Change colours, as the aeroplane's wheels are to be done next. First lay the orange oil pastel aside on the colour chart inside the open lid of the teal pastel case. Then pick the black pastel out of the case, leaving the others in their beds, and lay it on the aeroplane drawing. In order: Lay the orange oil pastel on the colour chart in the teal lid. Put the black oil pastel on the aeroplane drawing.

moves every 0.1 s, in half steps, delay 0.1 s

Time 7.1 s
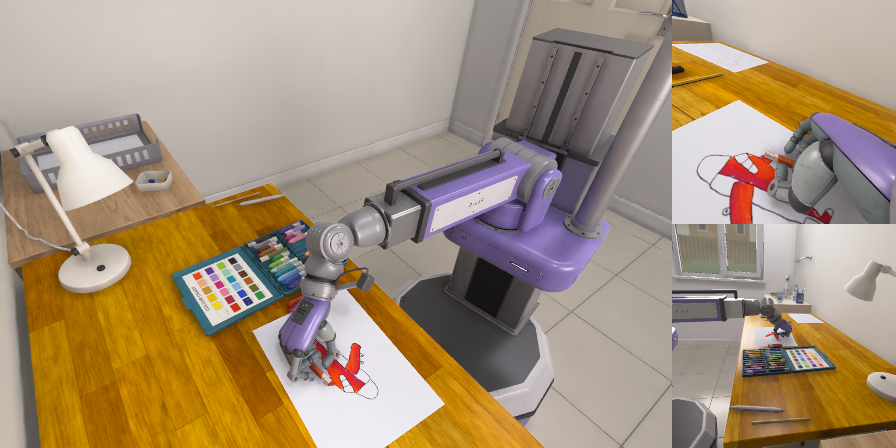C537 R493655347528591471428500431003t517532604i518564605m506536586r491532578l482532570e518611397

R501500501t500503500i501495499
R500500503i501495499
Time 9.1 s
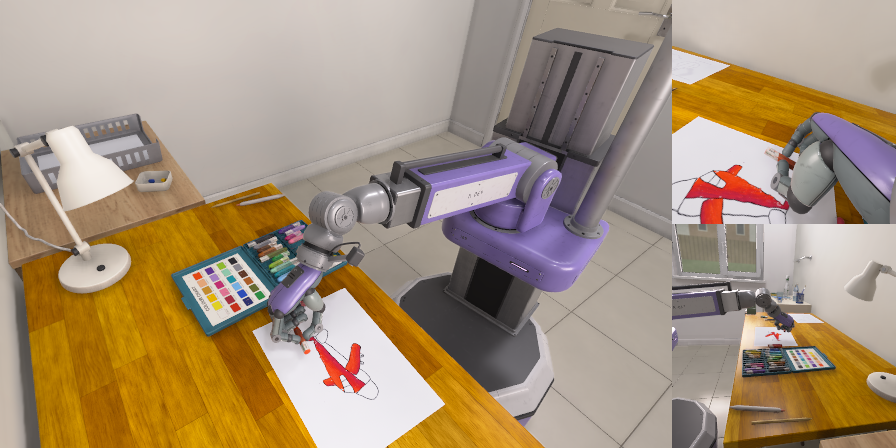C537 R484644357519591464411500455000t518537604i519556603m507533576r492529569l483531561e520603403

R448496559500540500500i501495497m500500496r500499496l500500498
R448498559500540503500t500505496m500500496
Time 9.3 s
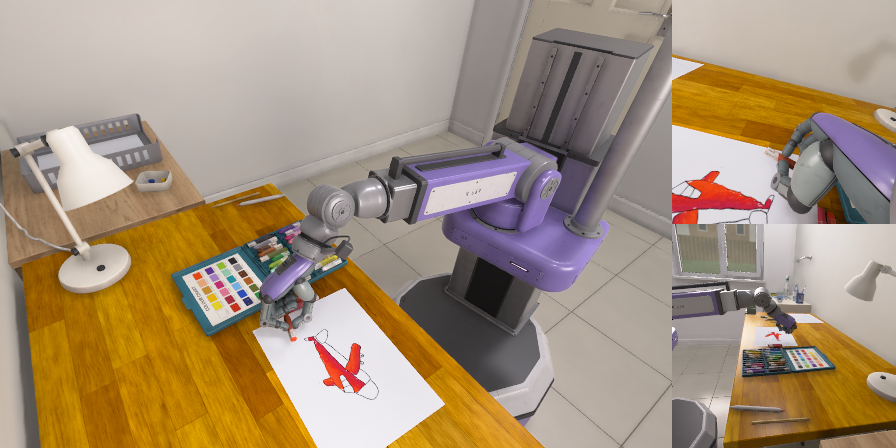C537 R479643363514591461405501468000t518537604i519556604m507533575r492529569l483531560e519602406

R446498560501540501500t500506496i501494497m500500497r500500496l500500498
R446500560501540501500m500500498r500500497
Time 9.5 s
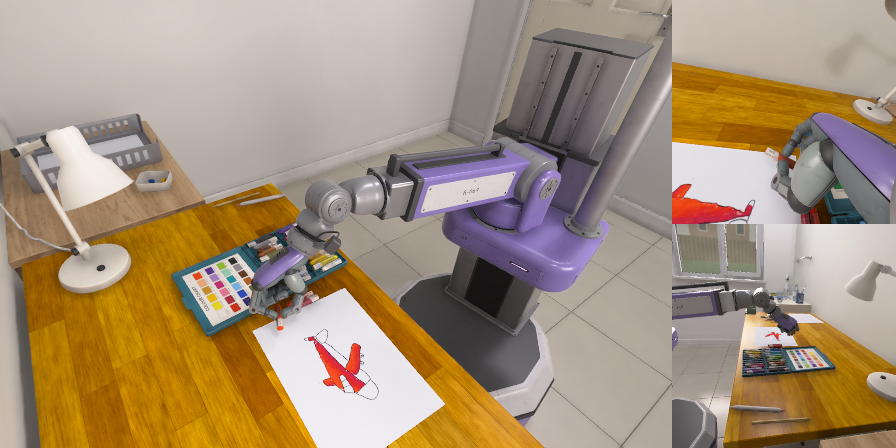C537 R473643368508591460402500481000t518537604i520556603m507533572r492529566l483531558e518602409

R446500560500540500500m500500498r500500497l501500499
R446500560500540500500
